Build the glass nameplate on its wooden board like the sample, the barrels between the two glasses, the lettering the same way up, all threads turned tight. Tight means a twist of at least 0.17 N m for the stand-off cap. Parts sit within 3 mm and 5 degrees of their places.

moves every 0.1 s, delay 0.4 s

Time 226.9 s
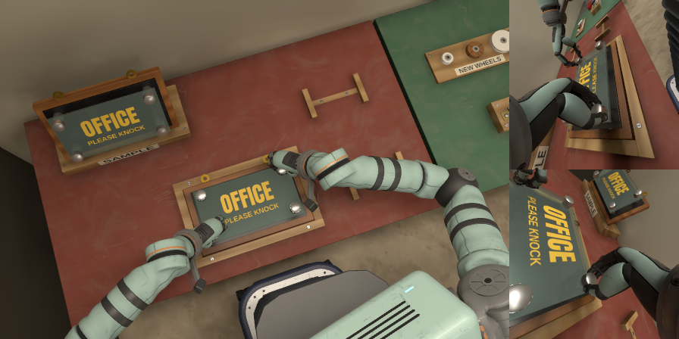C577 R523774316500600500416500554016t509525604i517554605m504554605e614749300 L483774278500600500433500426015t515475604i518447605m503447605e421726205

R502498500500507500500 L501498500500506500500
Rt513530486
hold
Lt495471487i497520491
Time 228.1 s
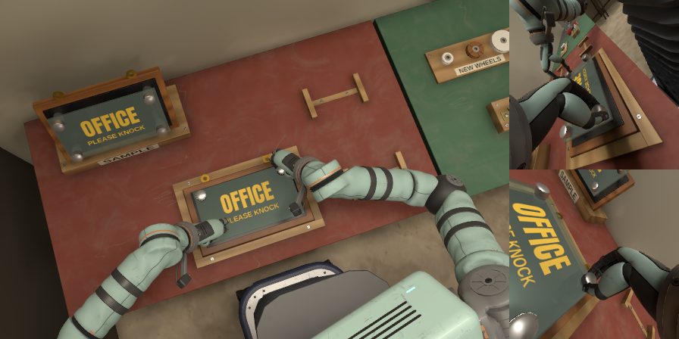C577 R523774316500600500435500576016t511525604i517554605m503553605e609753297 L483774278501600500414500449014t517475604i514447605m503449605e420724209

R501499500500513500500 L500498503500512501500t489471486
R501498500500512500500t502526487i500483493m501486494 L500498503500512501500t488471486i498518492m502509495
R502498499500512500500t494513494i500483493m501487495 L501498504500513501500
R502498498500512500500t494507497 L501498504501513501500t497472487i497518492m501509496
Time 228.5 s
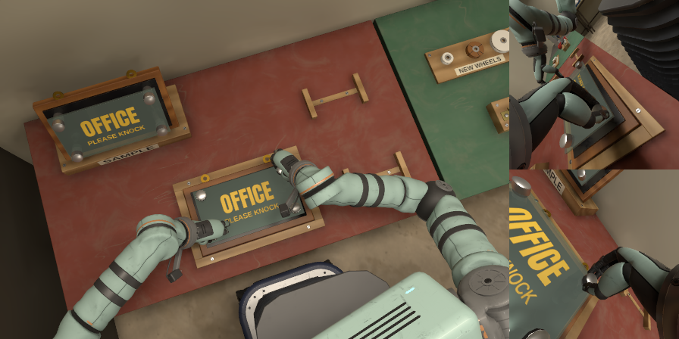C577 R522774316500600500450500587015t515527604i517553604m503555606e604756294 L483774278501600500406501466013t519474604i515447605m502449605e421724212

R502498498500511500500 L501498505501512500500
R503499498500507500500
L501498504500502501500
R504498497
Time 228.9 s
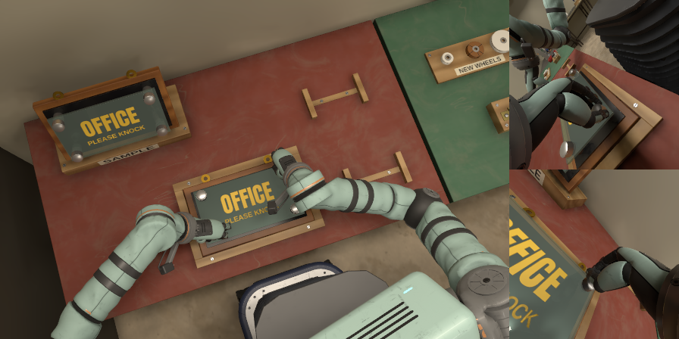C577 R521774317500600500468500595000t522547595i515549603m503552605e598759290 L483774278500600499401500484012t520473604i518448605m503448605e422725216

hold
R502498500t495503499i503487495m501490496 L502498500500500500500
Rt494496502i503492497m501492497
Rt493490505i503498500m500496499
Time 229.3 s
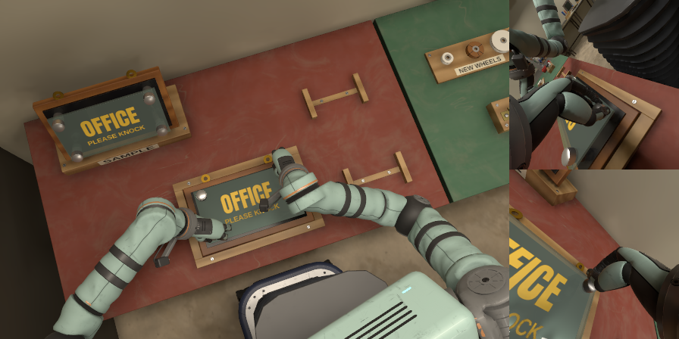C577 R521774317499600500478500598000t521548596i514548603m503551605e595761287 L483774278501600499400501495009t524470603i520449605m502449604e422725218

Rt491483506i502504502m500499500 L501498501
hold
Rt492485505m500499499 Lt497479490i498514493
Rt492484505i500502500m500501499 Lt496490496i499507497m501504498
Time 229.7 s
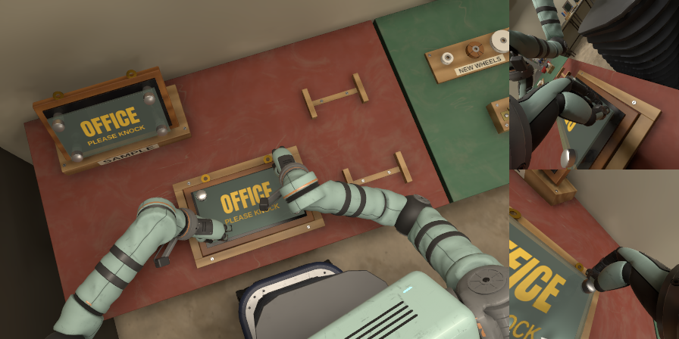C577 R521774317500600500478500598000t522546597i516547603m504550605e595761287 L484774278501600499400501495007t524469603i519450604m502449604e422725218

R503499497t492480506i500506500m500506500 L501497501t500501500i499500500m500499500
Rt492476506i500509500m500510500 L501497501t499502500i500499500
Rt492474506i500509500m500510500 Lt499502500i500499500m500498500
Rt490474505 Lt498502500i500499500m500498500
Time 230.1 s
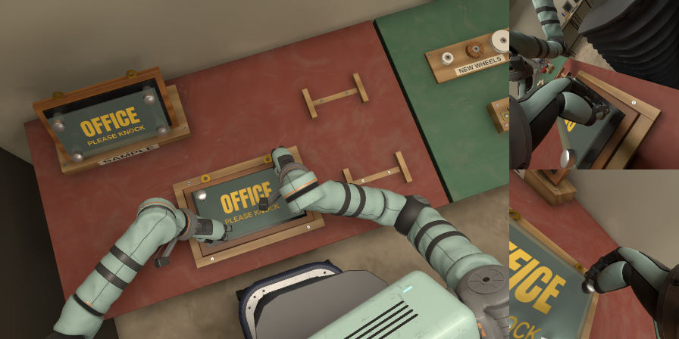C577 R521774317499600500479500598000t521542598i518551605m504550606e594761287 L483774278501600499400501495006t525469602i520450604m502449604e422725218

Rt490481501 Lt498503500i500497500m500496500
R501498500t497495500 L501497500t493511501i499491500m500492500
R500496500t501502500 L500496500t491513502
R501493499t502505500 L501493499t489512502i498494501m501495501
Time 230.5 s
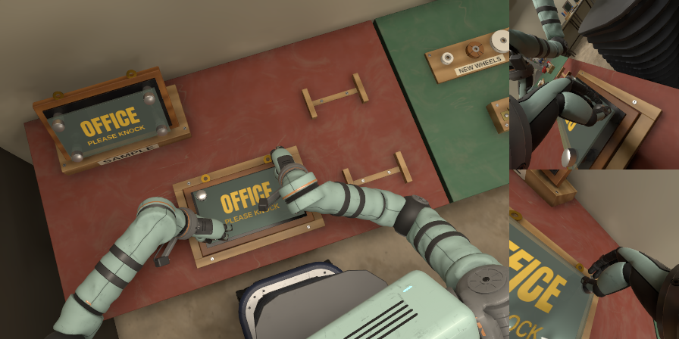C577 R521773317499600500478500598019t519527603i518559605m504559605e594761287 L483774278501600499400501495011t526472603i520448605m502447605e422725218

R501489499e499496505 L502490499t490505501
R501490499500497501500e503493510 L502491499500497500500t495499500i499499500
R502495499500493501500e508493510 L501495499500493500500
R502497499500489500500e513493512 L501497500500489501500
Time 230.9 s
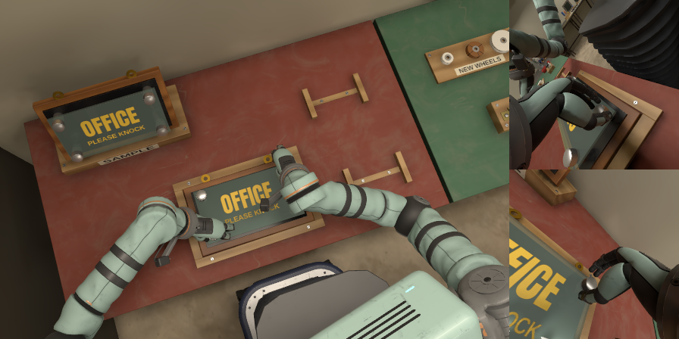C577 R521773317500600500478500598036t511513604i518562605m504562605e594761287 L483773278501600499400501495027t521481604i519441605m502440604e422725218

R502497499500486500500 L501497500500486501500
R502497499500483500500 L501497499500484500500
R502497499500482500500 L500496499501482500500
R503497499500482500500 L501496500501481500500
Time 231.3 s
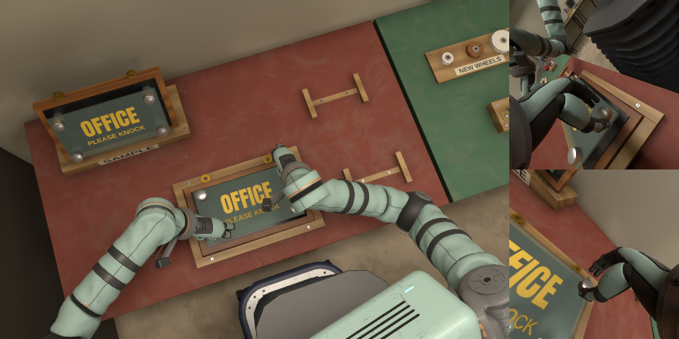C577 R521770317499600500473500596033t512516604i518562605m504562605e595759289 L484771278501600499401501490034t513484605i518438605m503438605e421723217

R503497499500481500500 L501497500500481500500
R503497499500481500500 L501497500500482500500
R502497499500482500500 L501497499500482501500
R502497500500482501500 L501497499500481501500
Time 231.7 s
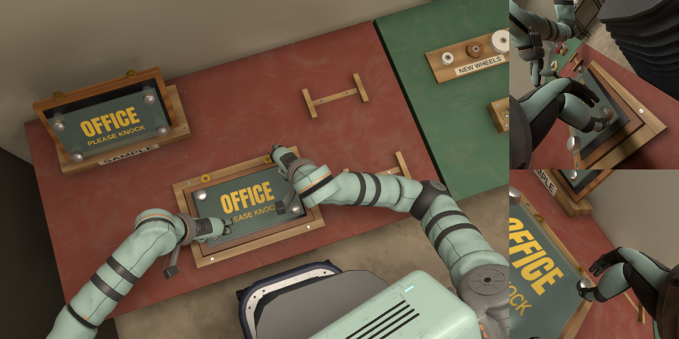C577 R522770317500600500450500587033t512516604i518562605m504562605e602755295 L483770278500600500406500466033t513484604i518438605m503438605e420721213

R502497499500481501500 L501497499501481500500
R502497499500482500500 L501497500501482500500
R503497499500483500500 L500497500500483500500
R502498499499486500500 L500497499500486500500
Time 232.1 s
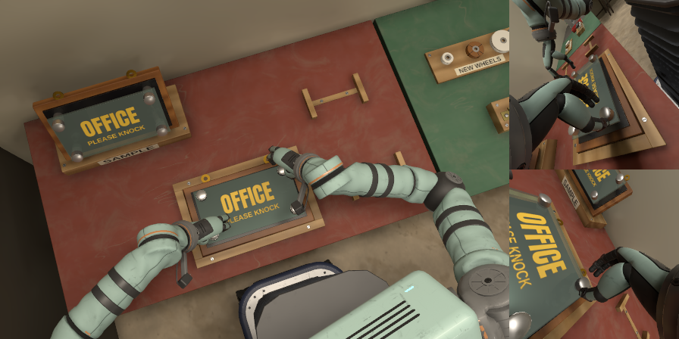C577 R522769316500600500427500569033t512516604i518562605m504562605e609751299 L483769278500600500420500440033t513484604i518438605m503438605e419719209

R502499499499489500500 L501497499500489501500
R501503499500493500500 L501502500500493501500
R501509499 L501509499
R501511499 L501511499
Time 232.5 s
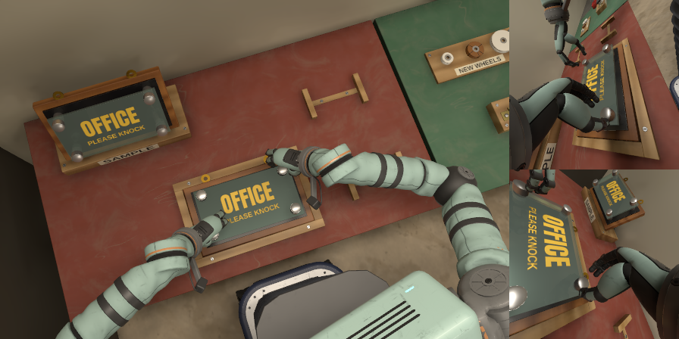C577 R523768316500600501411499546033t512516604i518562605m504562605e614748301 L483768278500600500439500420033t513484604i518438605m503438605e419720207

R501508499 L501509499
R501505499 L501506499
R501503499
L501500499
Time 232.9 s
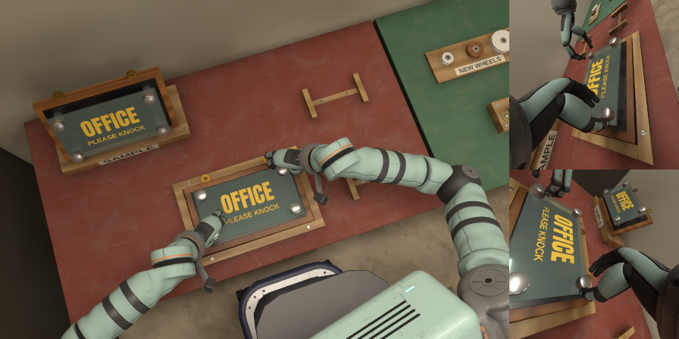C577 R523771316500600500407500536033t512516604i518562605m504562605e615748301 L483770278499600500449500414033t513484604i518438605m503438605e420722206

hold
hold
hold
hold
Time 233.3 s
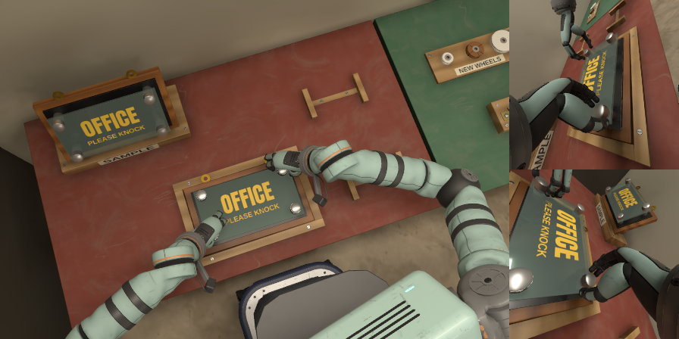C577 R523774316500600500407500536033t512516604i518562605m504562605e616749300 L483773278499600500448500414033t513484604i518438605m503438605e420724206

L501499500
R501499500 L501498501
hold
R501498500
L501499499
hold
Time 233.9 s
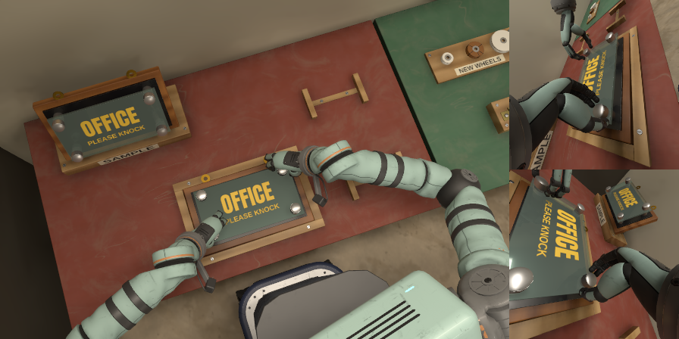C577 R523774316500600500407500536033t512516604i518562605m504562605e616749300 L483774279499600500448500414033t513484604i518438605m503438605e421725206

Rt500504500i500496500m500496500 Lt500496500i500503500m500504500
Rt500505500i500495500m500495500 L501499497500500499500t500495500i500504500m500506500
Ri500495500 L500499496t500495500i500504500
Rt500504500i500495500m500495500 Lt500496500i500504500m500506500
Rt500504500i500495500m500495500 L501499499t500496500i500504500m500506500
Rt500504500i501500500m500495500 Lt500496500i500504500m500506500
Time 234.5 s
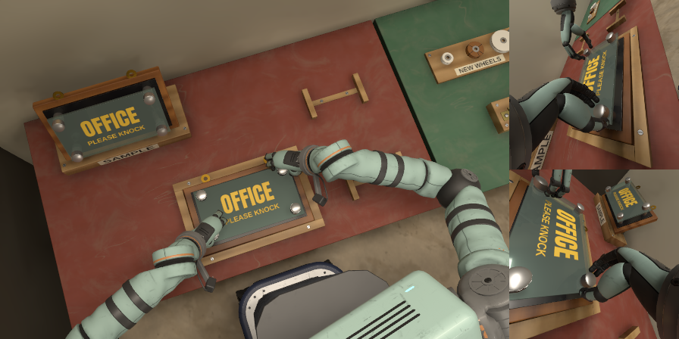C577 R523774316500600500407500536032t512517604i518561605m504561605e616749300 L483774279499600500448500414032t513483604i518439605m503439606e421725206

Rt500504500i500501500m499500500 Lt500499500i500501500m500501499
Rt501508498i500492498m500498499 Lt501489497i499507498m500504498
R501499499500501500500t502519493i499484495m500494497 L501499499500502500500t502477491i499513495m501507496
R501499499500506500500t502522492i499482494m501492497 L501499499500506500500t503470486i499519492m501511495
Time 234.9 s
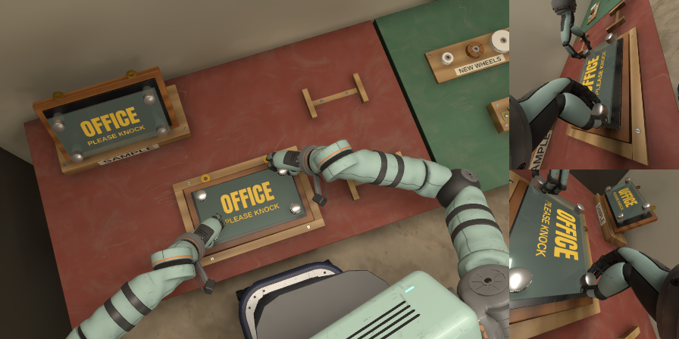C577 R523774316500600500407500536021t512522605i518556606m504555605e616749300 L483774278500600500448500414020t513478605i518443605m503446606e420724205

R501498500500509500500t502521492 L501498499500509500500t503472488i500518493
R501498500500510500500t503522492i499483494m500493498 L501498499500511500500t501479492i500514495m500508497
R501498499501511500500i499483494 L502498500500511500500t501476490i499516494m501509496
R501498499501511500500t503523491 L502498500500511500500t500480493i498513496m501508497
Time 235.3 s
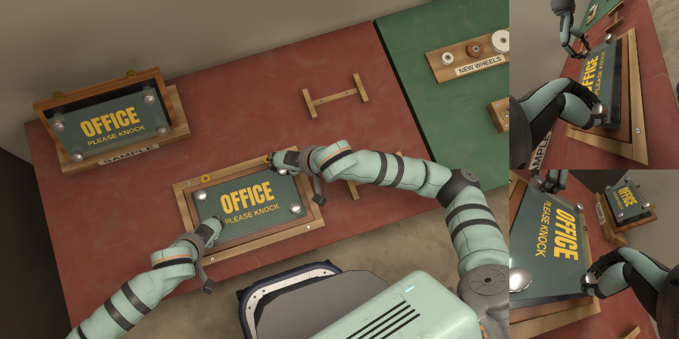C577 R523774316500600500408500538017t513525604i518555605m503553605e615749300 L483774278500600500446500416016t513475604i517445605m503448605e420724205

R501499499500511500500 L502498500500511500500t500477491i499514495
R501499499500511500500 L502498499500511500500t499474489i499517494m501509496
R501498499500511500500t507523491m501494497 L502498499500511500500t499471486i499519492m501510495
R501498499500511500500 L502498500500511500500
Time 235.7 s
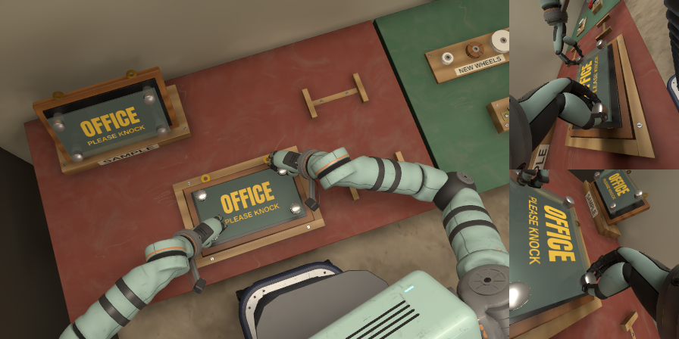C577 R523774317500600500415500553015t511525604i519554605m503552605e614751299 L483774278500600500433500425015t515475604i518446605m503448605e420722206

R501498499500509500500t509525490i498483493 L502498500500509500500t497472486
R501498499500505500500t510527488i498481492m500491496 L502498499500505500500t496472487
Rt511530486i497479491m500490496
Rt511531486
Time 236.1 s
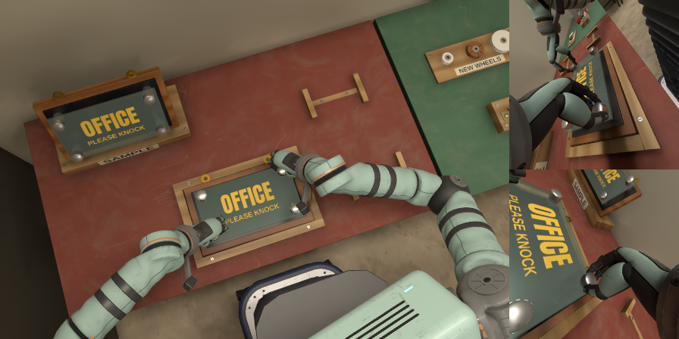C577 R523774316500600500425500566015t509525604i519553605m503552605e612753297 L483774278500600500422500438014t517474604i519446605m502449605e419720208

hold
R500498499500501500500t511530485i491482491m501490495 L502498500500502500500t495472487
R500498499500506500500 L502498500500507500500
R500498499500510500500t513530485m501489495 L502498500500511500500
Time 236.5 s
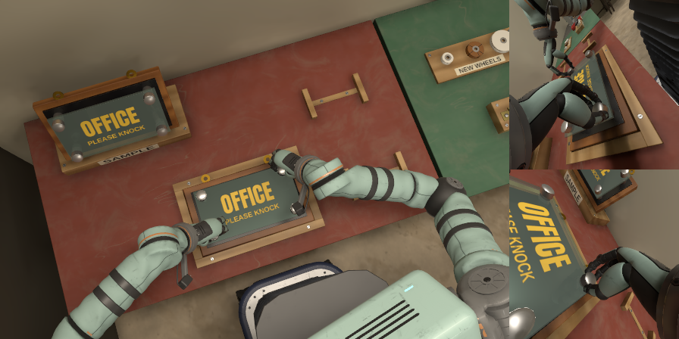C577 R523774317500600500430500571013t509526604i525551605m503552605e610754296 L483774278500600500418500443014t518474604i520446605m502449605e419720209

R500498501500512500500 L502498500500512500500t493472487
R500498501500513500500 L502498500500512500500
R501498500500513500500t516531484 L502498500500513501500
R501498501501511500500 L502498500500512500500
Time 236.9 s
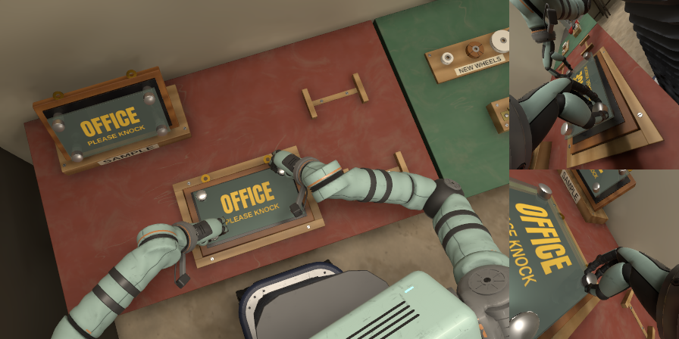C577 R523774316500600500434500575012t507527603i522549604m503554605e609755295 L483774278501600500414501448013t518474604i520446605m502449605e419720209

R501498501501508500500t518531484m501486493 L502498500500509500500t490473487
R501498501500506500500 L503498500500506500500
R501498501500506500500 L503498500500505500500
R502498502500506500500 L503497500500505501500t487473486i497520492
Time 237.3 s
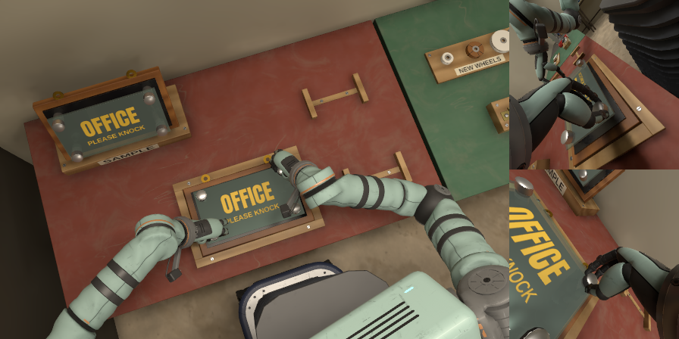C577 R522774316500600500449500586013t506526603i522549604m503554605e605758293 L483774278500600500407500464013t520473604i519446605m502450604e420720212

R504498501500505500500t495519490i496485493m501486495 L503497500500505501500
R505498499500504500500t493513494i497485493 L503498500500505500500
R504498499500504500500m501487496 L502498500500505500500t486473486
R504499499500504500500t494515493i496483492m501486495 L502498500500505501500
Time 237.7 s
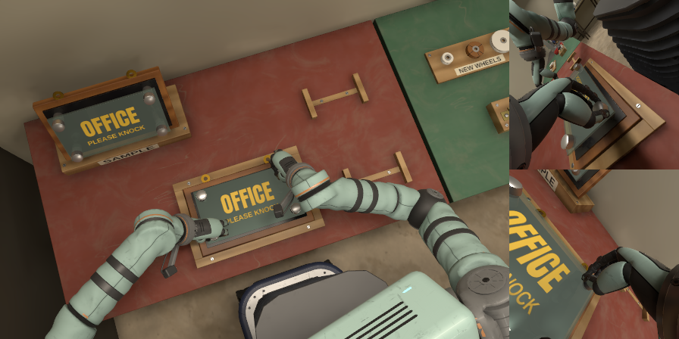C577 R521774316500600500456500590000t524541598i520545603m503553604e602759291 L483774279501600500404501472013t521473604i519445605m502451604e420721214

R505499498500504500500i499481491 L502498501500505501500
R505499498500504499500m500486494 L502498501500504501500t487473486i502522491m503510495
R504500498500504499500t495514491i498480490m500485493 L503498501500504500500
R505499498500505500500 L503498501500506500500
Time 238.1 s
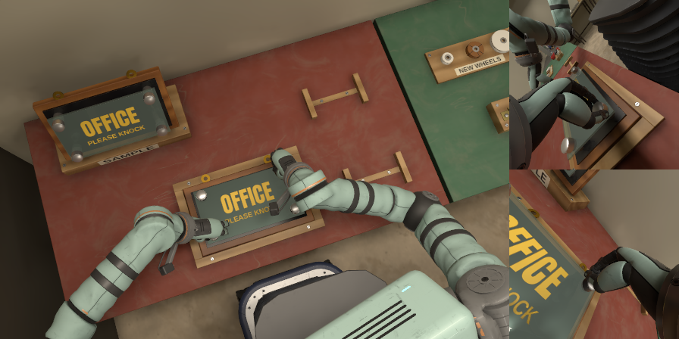C577 R521774317500600500462500593000t522544598i517547604m504551605e599760289 L483774278501600500402501479014t519474603i515444605m501450604e420721215

R505499497500508500500t495515491i499481491e493503495 L503498499499509501500t499475489i495522491m501507498
R504499496501509499500e493500498 L499497497500509501500t513486495i494517493m500507498
R504499496500506499500e497500499 L498497497500506501500m499509497
Lt512489495i496518492m499511495
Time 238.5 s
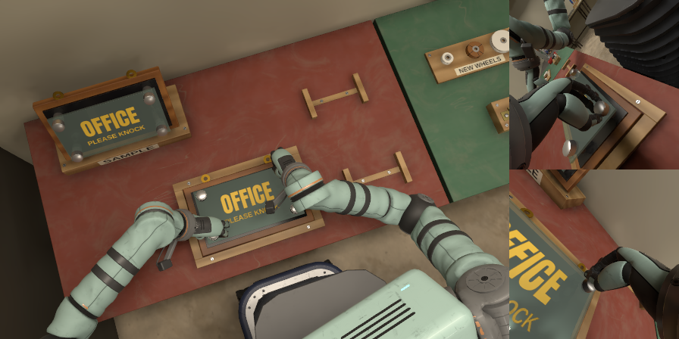C577 R521774317500600500468500595000t522544599i518545604m503550605e597761288 L483774280502600500401502485000t502463599i522448604m504455602e421721217

Li500519492m499512494
L497499499t510490495i502519492m500513494
R504499497t496514492i499482491m501486494 L497499499t509492497m501513494
R503498498500500500500t495502499i500492496m501494497 L499498498500500500500t505504503i498510496m502505497
